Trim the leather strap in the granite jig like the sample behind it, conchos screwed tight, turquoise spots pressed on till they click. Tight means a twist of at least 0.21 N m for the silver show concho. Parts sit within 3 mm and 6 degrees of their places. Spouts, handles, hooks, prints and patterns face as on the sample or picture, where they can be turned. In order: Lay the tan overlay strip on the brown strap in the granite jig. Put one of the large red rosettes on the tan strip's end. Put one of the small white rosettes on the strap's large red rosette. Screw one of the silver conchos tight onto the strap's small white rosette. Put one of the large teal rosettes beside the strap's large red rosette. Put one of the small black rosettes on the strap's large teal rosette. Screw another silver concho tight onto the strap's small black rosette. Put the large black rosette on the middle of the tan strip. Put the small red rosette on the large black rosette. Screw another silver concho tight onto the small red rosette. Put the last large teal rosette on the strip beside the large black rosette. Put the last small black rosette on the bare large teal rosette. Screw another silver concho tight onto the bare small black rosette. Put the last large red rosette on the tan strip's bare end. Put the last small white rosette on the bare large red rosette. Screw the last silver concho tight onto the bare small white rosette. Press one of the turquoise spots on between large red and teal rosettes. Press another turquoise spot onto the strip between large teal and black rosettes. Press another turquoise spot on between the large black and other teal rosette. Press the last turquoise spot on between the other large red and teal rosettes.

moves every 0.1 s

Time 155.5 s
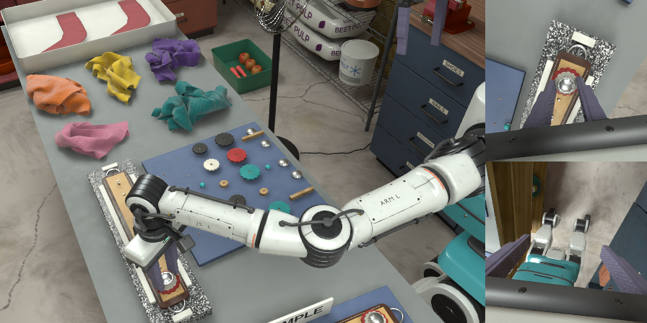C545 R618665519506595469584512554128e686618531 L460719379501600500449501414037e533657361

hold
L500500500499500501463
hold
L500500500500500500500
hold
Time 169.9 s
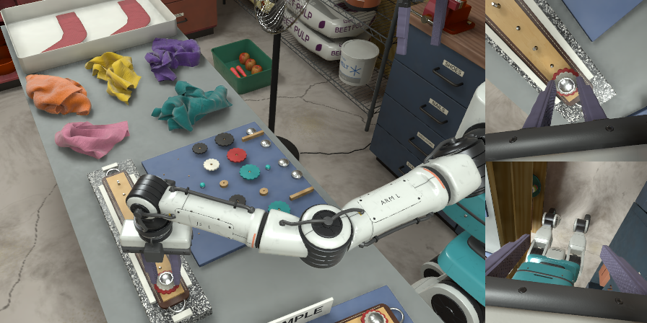C545 R618665519506595469584512554128e686618531 L460720378500600500600500505037e533656361

L500500500500448500500
L500500500500448500500
L500500500500448500500
L501500500500448500500
L501500500500448500500
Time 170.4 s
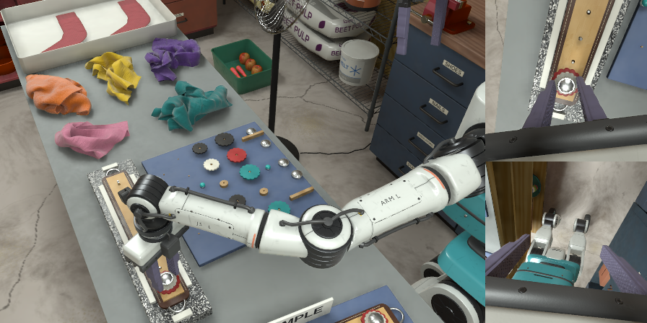C545 R618665519506595469584512554128e686618531 L460720378500600500551500586037e533656361

L500500500500448500500
L500500500500447500500
L500500501500447500500
L500500500500448500500
L500500500500448500500
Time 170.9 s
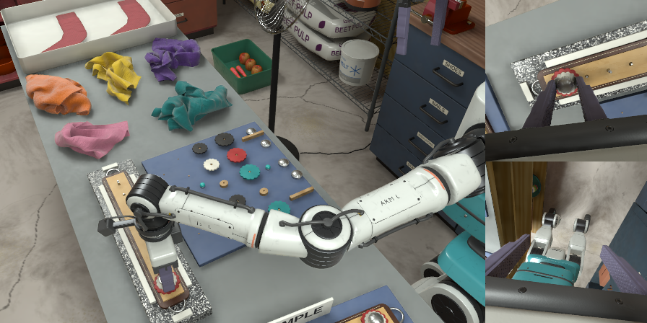C545 R618665519506595469584512554128e686618531 L460720379500600500456500590037e533657361

L500500500500448500500e501496498
L500500500500448501500
L500499500500448501500
L500500500500448500500
L500500500501448500500
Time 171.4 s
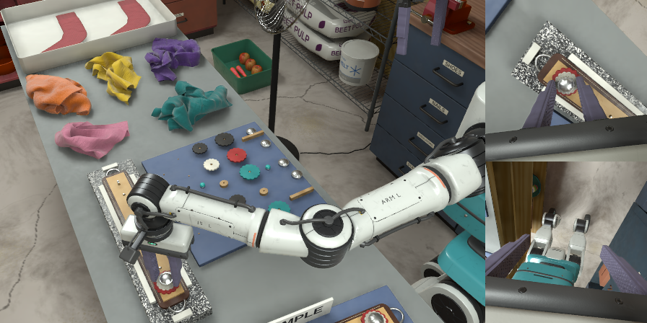C545 R618665519506595469584512554128e686618531 L460719379500600500401500514037e533656361

L499500500500448500500
L499499500500447500500
L500500501500447501500
L500500499500448501500
L500500500500460500500
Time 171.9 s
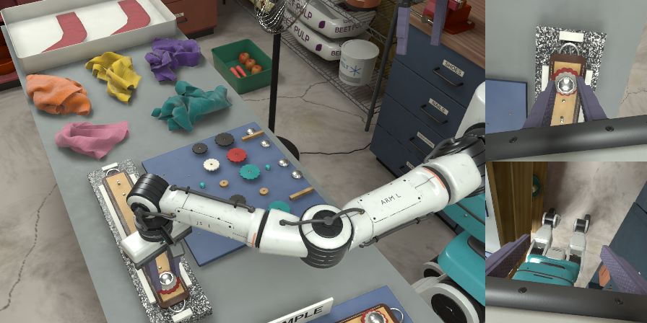C545 R618665519506595469584512554128e686618531 L460719378500600500434500425037e533656361

L500500500500481500500
L500500501500495500500
hold
L500500500500500500463
hold
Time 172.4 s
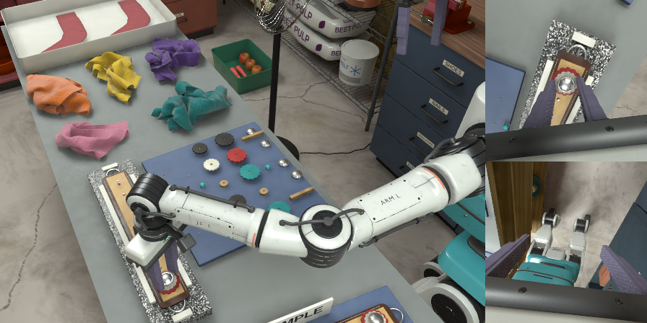C545 R618665519506595469584512554128e686618531 L460719379500600500448500414037e533656361

hold
hold
hold
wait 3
L500500500500521500500
L500500500500541500500
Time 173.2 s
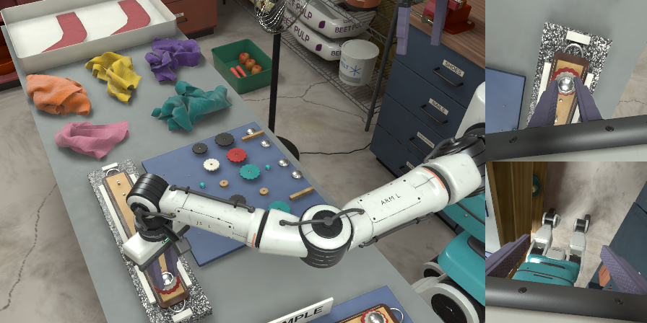C545 R618665519506595469584512554128e686618531 L460719379500600500431500427029e533656361

L500500500500548500500
L500500500500548500500
L500500500500549500500
L500500500500545499500
L500500500500528499500
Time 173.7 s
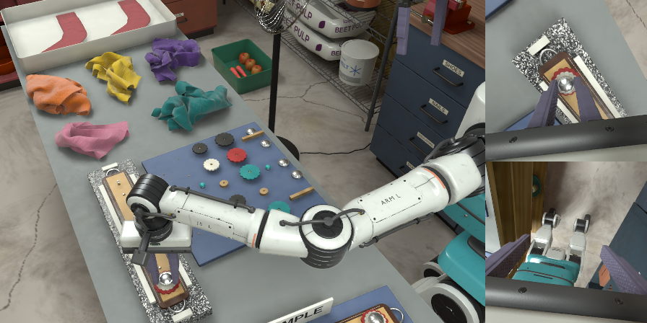C545 R618665519506595469584512554128e686618531 L460719379500600500400500504029e533656361

L500501500500510500500
hold
hold
hold
hold
L500500500500520499500
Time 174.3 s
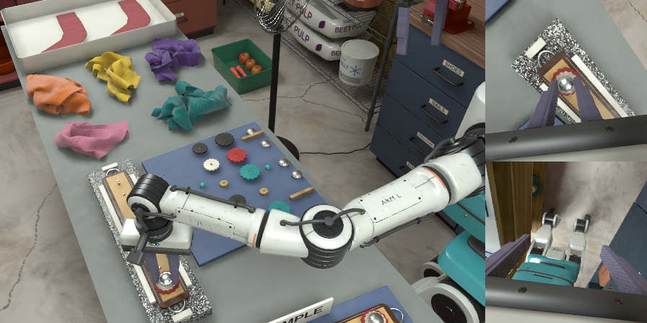C545 R618665519506595469584512554128e686618531 L460719379500600500401500511029e533656361

L500501500500541499500
L500501500500548500500
L501501500500548500500
L500501500499549500500
L500501500499546499500
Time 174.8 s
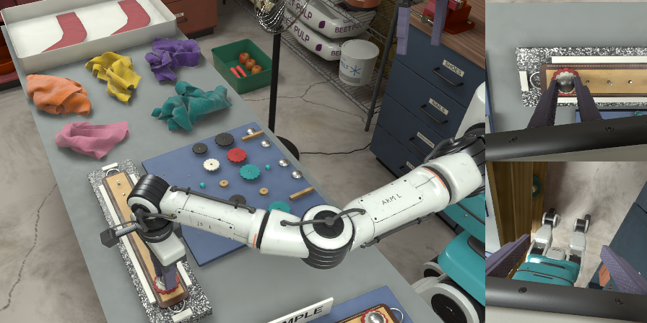C545 R618665519506595469584512554128e686618531 L460719378499600500447500585029e533656360

L500501500500528499500
hold
L500501501499501500500
hold
hold
